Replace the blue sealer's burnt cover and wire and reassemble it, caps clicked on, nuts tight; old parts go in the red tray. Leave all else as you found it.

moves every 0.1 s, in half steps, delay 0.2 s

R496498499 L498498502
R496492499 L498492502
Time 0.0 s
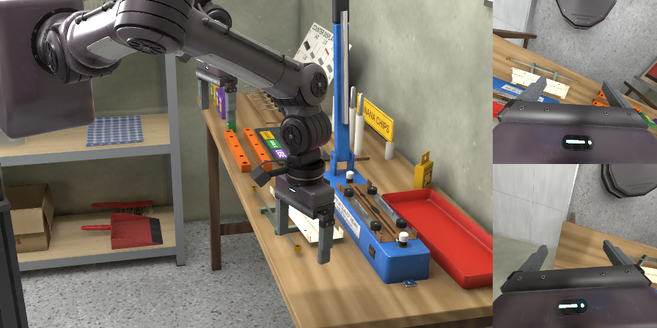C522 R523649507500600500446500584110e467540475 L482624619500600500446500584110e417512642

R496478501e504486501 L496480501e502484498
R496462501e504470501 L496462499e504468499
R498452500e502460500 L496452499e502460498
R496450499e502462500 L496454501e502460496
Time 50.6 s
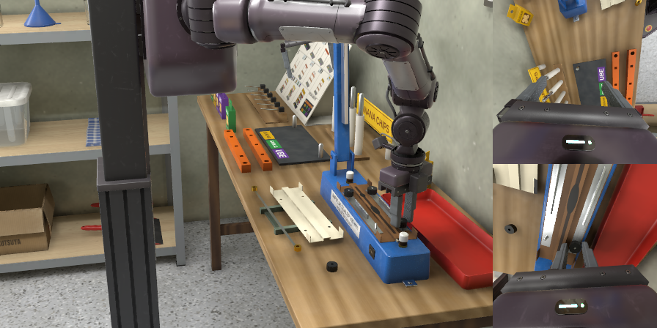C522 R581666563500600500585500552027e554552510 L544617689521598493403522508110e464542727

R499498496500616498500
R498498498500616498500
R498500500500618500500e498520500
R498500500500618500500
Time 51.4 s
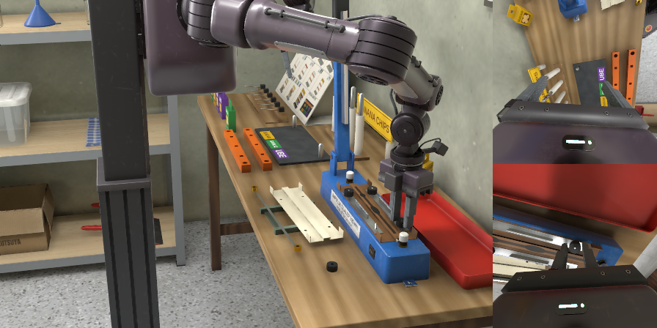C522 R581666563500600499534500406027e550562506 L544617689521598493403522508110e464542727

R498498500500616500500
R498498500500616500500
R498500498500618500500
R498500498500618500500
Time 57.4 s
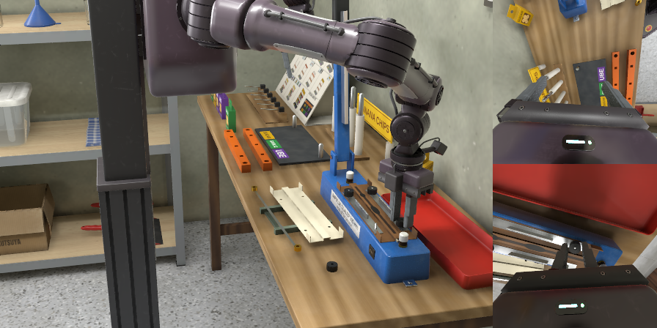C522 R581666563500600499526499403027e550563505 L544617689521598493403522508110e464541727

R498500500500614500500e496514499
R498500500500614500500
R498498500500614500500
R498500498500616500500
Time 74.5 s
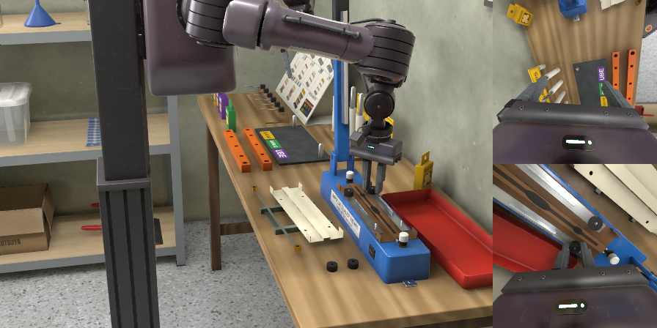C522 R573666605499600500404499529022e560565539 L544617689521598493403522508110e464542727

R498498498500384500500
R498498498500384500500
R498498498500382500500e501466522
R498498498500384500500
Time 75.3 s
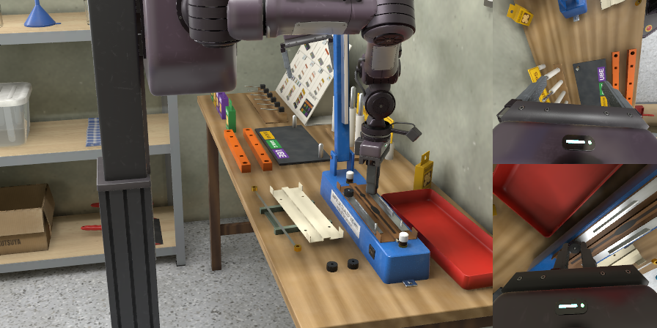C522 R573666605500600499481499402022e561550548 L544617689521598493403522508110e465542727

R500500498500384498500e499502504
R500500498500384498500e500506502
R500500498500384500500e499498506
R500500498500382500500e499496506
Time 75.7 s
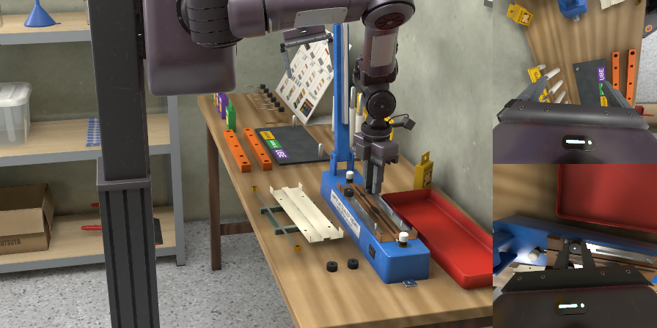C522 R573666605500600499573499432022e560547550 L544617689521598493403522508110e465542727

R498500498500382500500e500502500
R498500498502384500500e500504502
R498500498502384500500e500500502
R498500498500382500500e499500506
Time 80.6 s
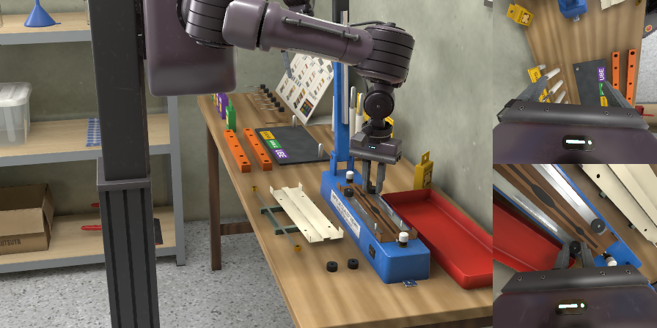C522 R573666605499600500405499530021e559568538 L544617689521598493403522508110e464542727

R498500498500384500500
R498500498500382500500
R498500498500382500500e503468521
R498500498500382500500
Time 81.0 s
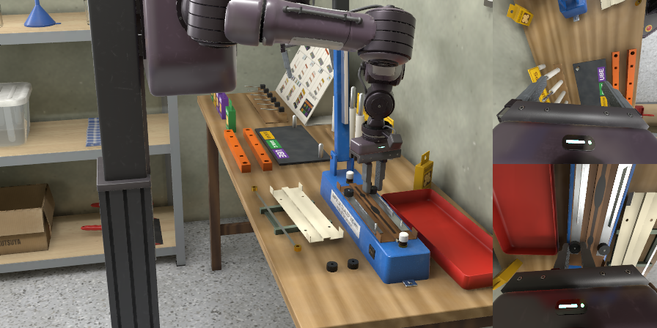C522 R573666605500600499424499435021e560561542 L544617689521598493403522508110e464542727

R498500498500384500500e501464524
R498500498500384500500
R498500498500384500500
R498500498500382500500
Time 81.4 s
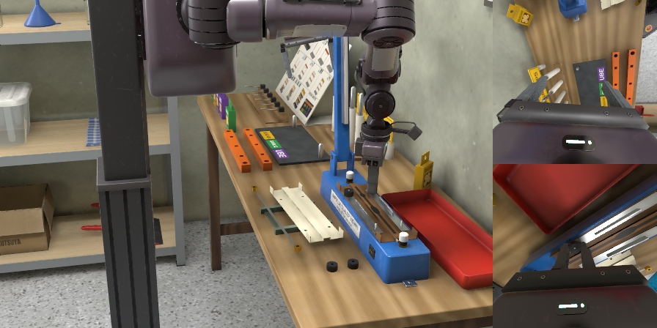C522 R573666605500600499493499400021e561552546 L544617689521598493403521508110e464542727

R500500498500382500500e497480522
R500500498500382500500e498490516
R500500498500384500500e498490512
R500500498500384500500e499498508
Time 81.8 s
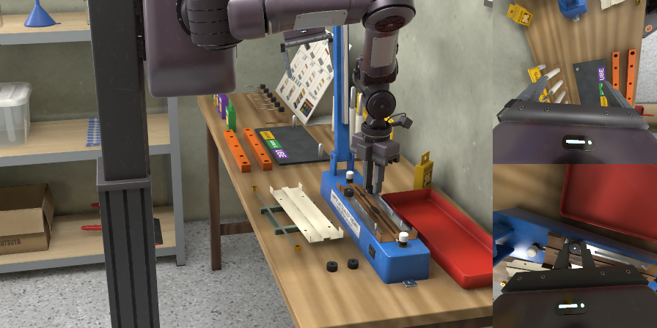C522 R573666605500600499574499432021e560547550 L544617689521598493403522508110e464542727

R498500498500384500500e500504500
R498500498502382500500e500504500
R498500498502382500500e500500502
R498500498500382500500e499500504
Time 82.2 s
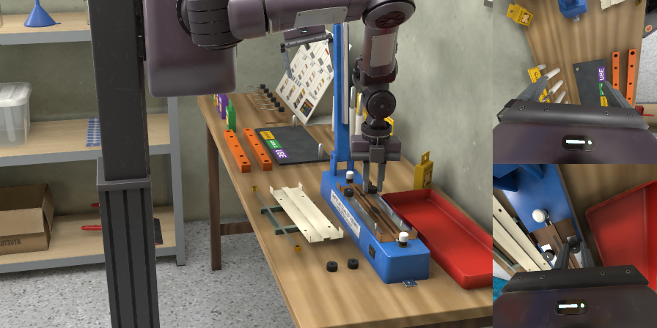C522 R573666605500600500596500527021e560546550 L544617689521598493403522508110e464542727

R498500498500392500510
R498500498500434500506
R498500498500478500500
hold
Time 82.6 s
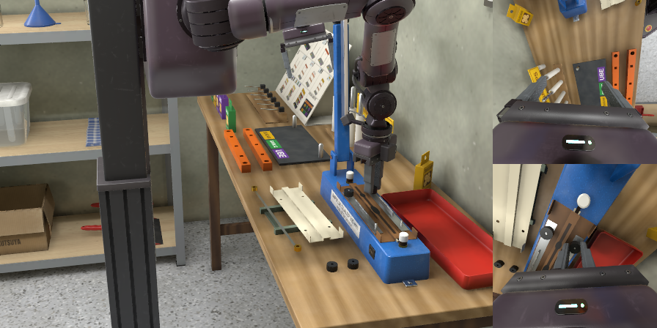C522 R573666605500600500563500578021e560544552 L544617689521598493403522508110e464543727

hold
hold
R498498500500508500500e502510496
R498498500500548500500e508536473
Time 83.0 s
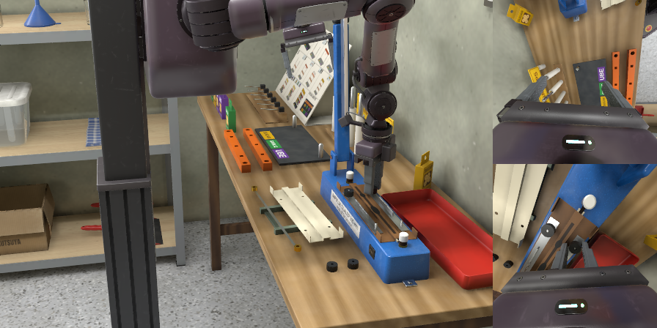C522 R573667605500600500562500578027e560544552 L544617689521598493403521508110e464543727

R499500496500592500500
R501500494500612500500
R500498498500614498500
R498498498500616498500
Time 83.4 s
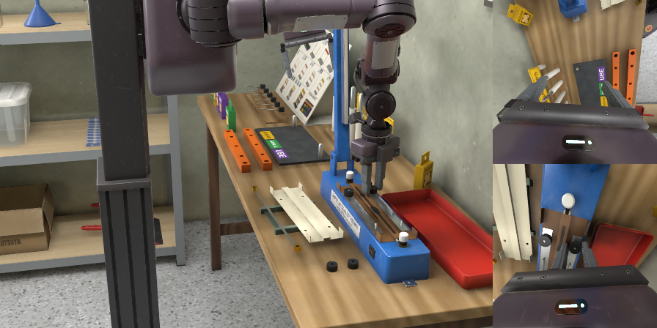C522 R573666605500600500595500531027e561552546 L544617689521598493403522508110e464542727

R498498500500614500500
R498500498500614500500
R498500498500614500500
R498500498500616500500
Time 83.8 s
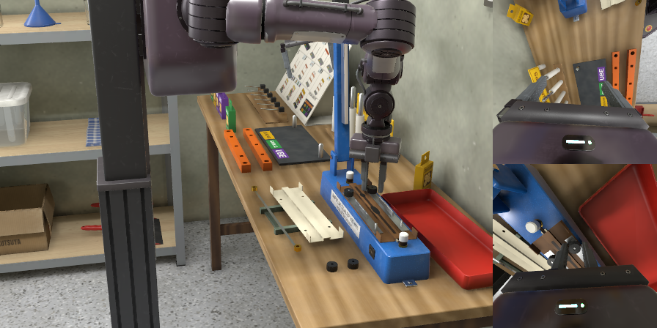C522 R573666605500600500585499447027e560560542 L544617689521598493403522508110e464542727

R498498498500616500500e497520496
R498498498500614500500
R498498498500614500500
R498500498500616500500e494526497
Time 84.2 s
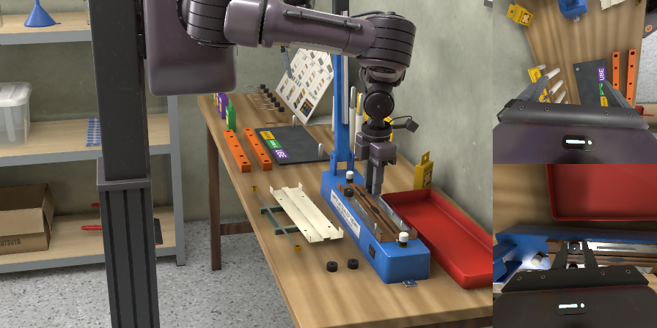C522 R573666605500600499512499401027e559566539 L544617689521598493403522508110e464542727

R498500498500616500500
R498500498500614500500e496520501
R498498498500614500500e499504504
R498498498500616500500e500502502
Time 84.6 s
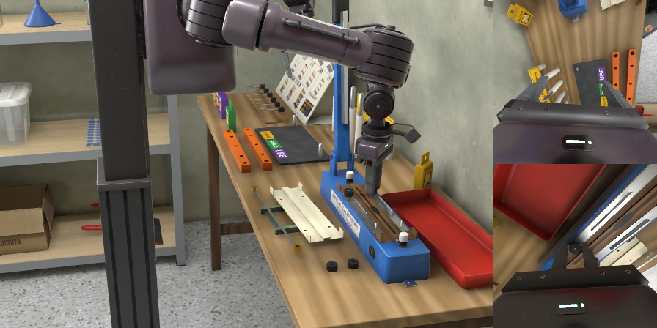C522 R573667605499600500424499435027e558571538 L544617689521598493403521508110e464542727

R498498498500616500500e500502502
R498500498500614500500e499504504
R498498500500606500473e501496506
R498498498500566500500
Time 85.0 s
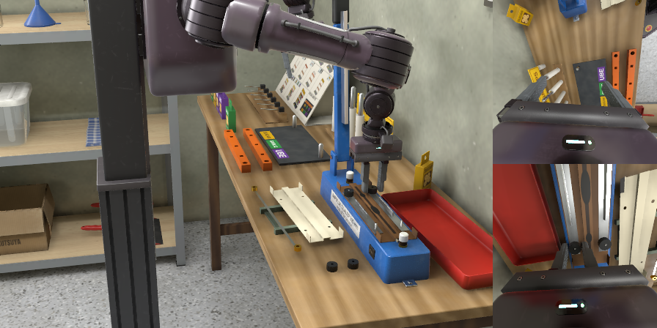C522 R573666605499600500400499507027e558571537 L544617689521598493403522508110e464542727

R498498498500522500500
hold
hold
R498500498500500500500
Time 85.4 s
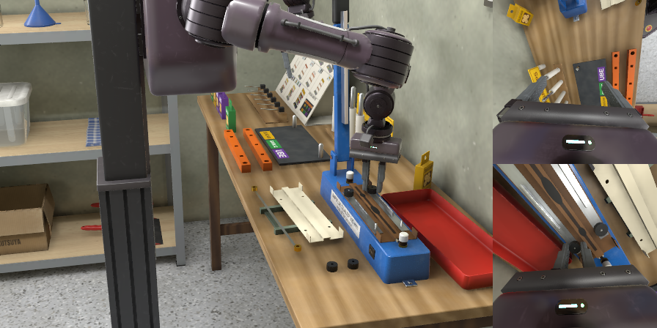C522 R573666605499600500407499536021e558571537 L544617689521598493403522508110e464542727

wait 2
R498500498500450500500e505482509
R498500498500402500500
R498500498500386500500
R499500496500386500500
R499500496500386500500e506468517
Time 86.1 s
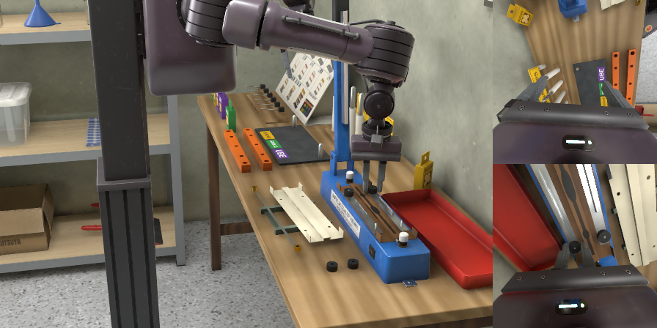C522 R573666605499600500401499489021e559567539 L544617689521598493403522508110e464542727

R499500496500384500500
R498500498500384500500
R500500498500384498500e503466523
R500500498500386498500
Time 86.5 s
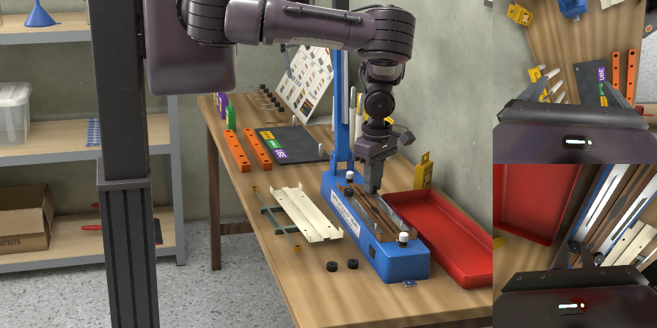C522 R573666605499600499445499416021e560560542 L544617689521598493403522507110e465542727

R500500498500386500500
R500500498500384500500
R500500498500384498500e499464526
R500500498502386500500e497480520
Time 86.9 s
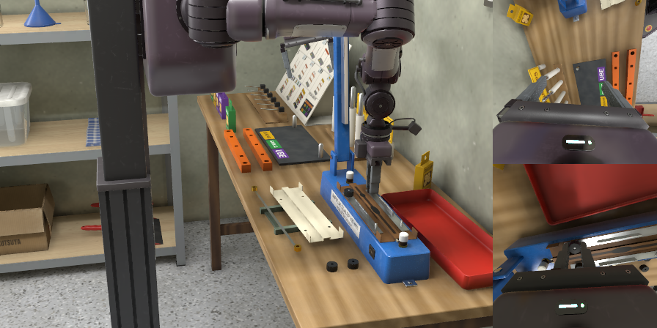C522 R573666605500600499530499405021e561552547 L544617689521598493403522508110e465542727

R500500498500386500500e499498508
R498498498500386498500e500500502
R498498498502384500500e500498500
R498496500502384500500e500498500
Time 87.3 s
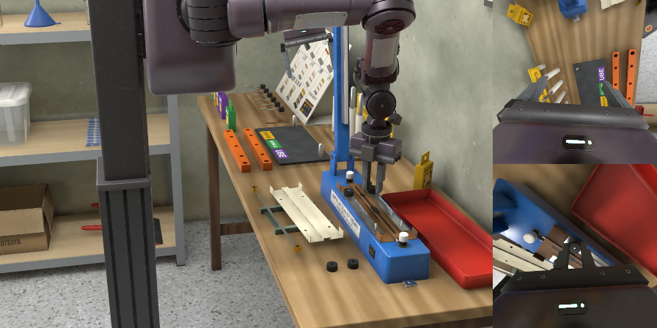C522 R573666605501600499593499462021e561549548 L544617689521598493403522508110e465542727

R498494498500386500500e500504500
R498494498500386500500e500504500
R498496498500394500500e499496506
R498496500500432500500
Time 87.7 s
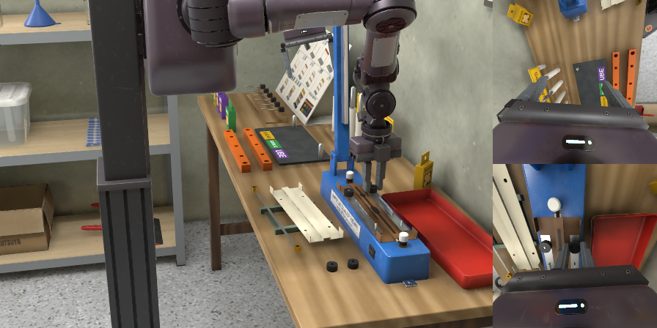C522 R573666605500600500588500548021e561548548 L544617689521598493403522508110e464542727

hold
hold
hold
R498486498502502500500
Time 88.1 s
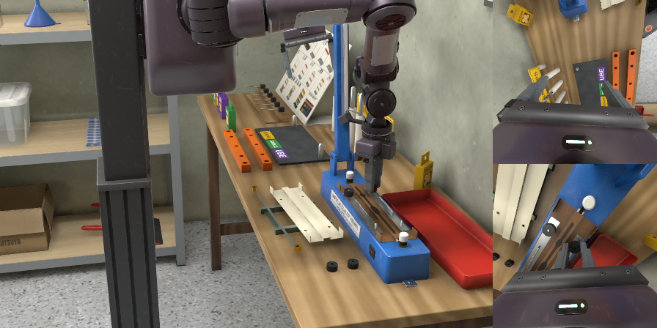C522 R573665605500600500562500579021e560547549 L544617689521598493403522508110e464542727

R497472496502508500500
R490472485500524500500
R478480469498542500500
R462490447500566500500
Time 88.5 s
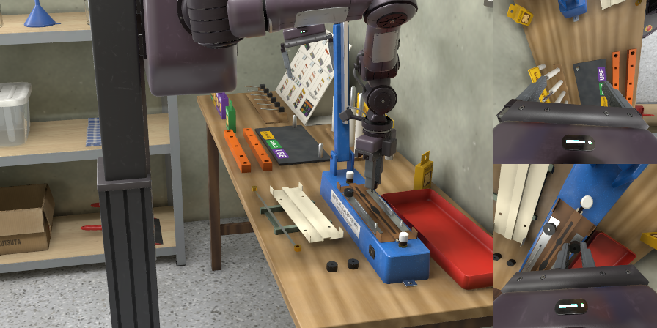C522 R573662604500600501566499575021e560545545 L544617689521598493403522508110e464542727

R449496425500586500500
R444500416500596500500
R442500416500598500500
R440500416500598500500
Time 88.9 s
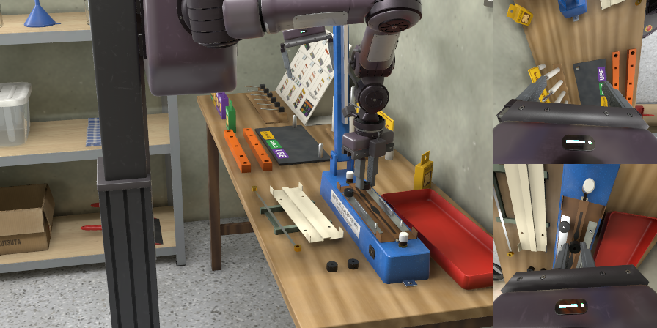C522 R564660592501600500595499530021e559547528 L544617689521598493403522508110e464542727

R440500416500600500500
R442500416500600500500
R442504418500598502500e456514420
R449520427500594502500e458518432
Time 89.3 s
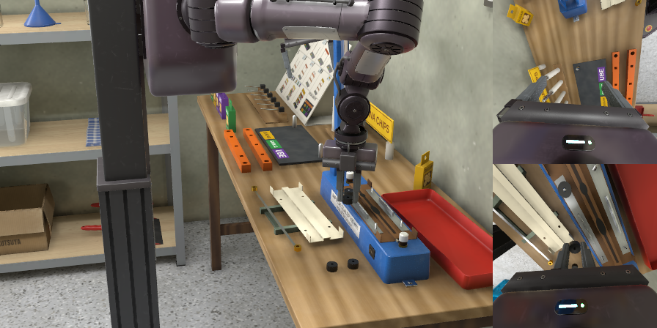C522 R551660573501600500589499455021e552552507 L544617689521598493403522507110e464542727

R459540440498590500500e461540445
R474562464498586500500e474556470
R490574485500582500500
R497570496500568500500
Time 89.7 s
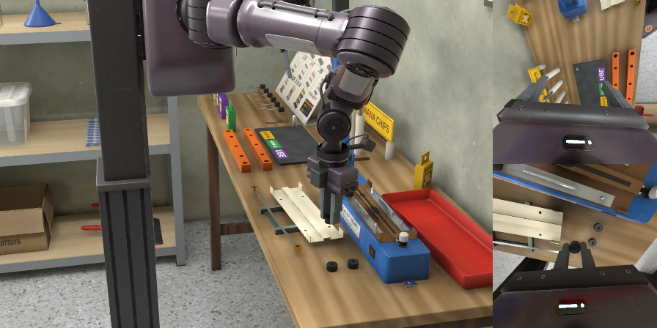C522 R541666559500600499538499408021e544560495 L544617689521598493403522508110e465541727

R498556500500550498500
R498540500500526498500
R498526500
R498514498
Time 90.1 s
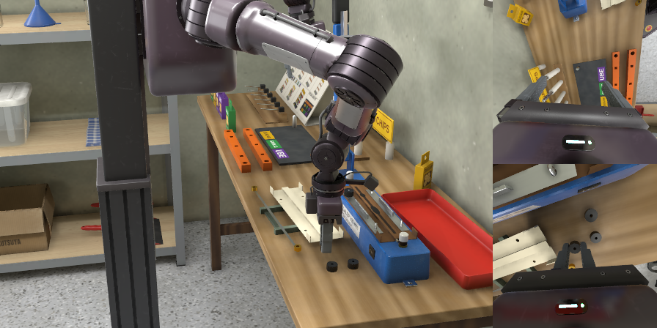C522 R540681558500600499493499400021e543568497 L544617689521598493403521508110e465541727

R498504498500500500512
hold
hold
hold
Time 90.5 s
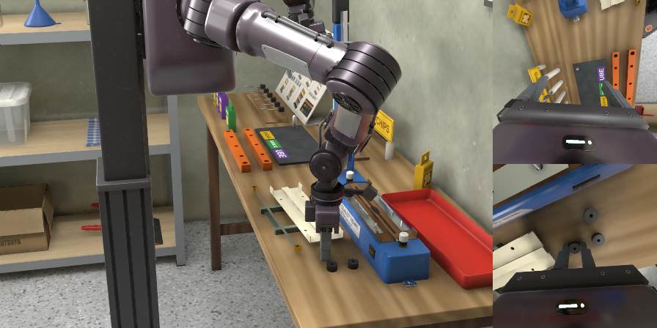C522 R540683558500600499492499400021e543569497 L544617689521598493403522508110e465541727

hold
hold
R498476500500510500500
R500452500500524500500
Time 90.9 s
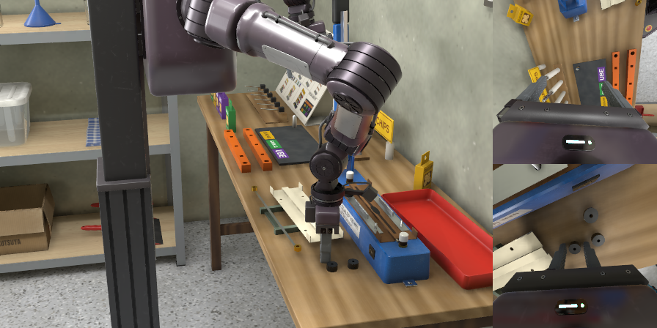C522 R540683558500600499492499400033e543569497 L544617689521598493403522508110e465541727

R500430500502558498500
R498416502502592498500e487470478
R504416515500604500500
R514426532500604502500
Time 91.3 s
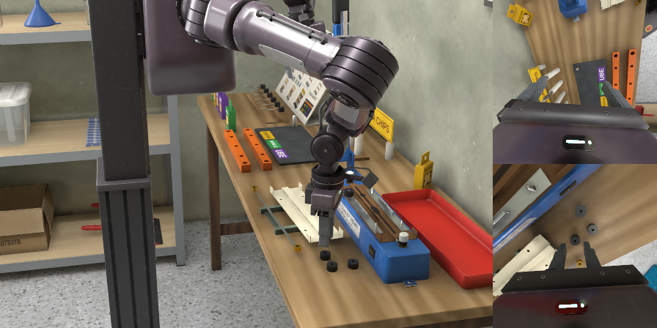C522 R541669558501600500451500413033e540564492 L544617689521598493403522508110e465542727

R523452555500606500500
R530478577500608500500e553506573
R531492587500610500500e559500590
R533496587500610500500e553492593
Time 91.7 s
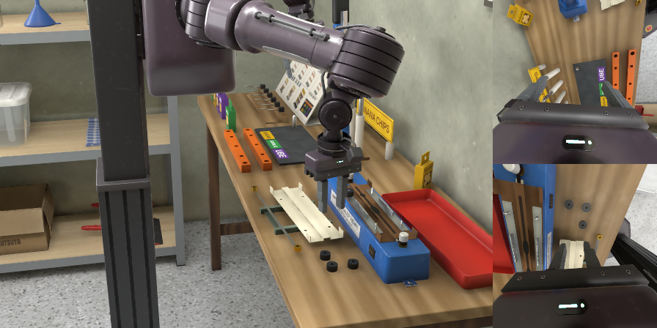C522 R546658569501600500403500476033e547563501 L544617689521598493403522508110e465542727

R533496585500610500500e543490590
R532496583500610500500e535486589
R532498581502606498500e525494586
R532500577502600498500
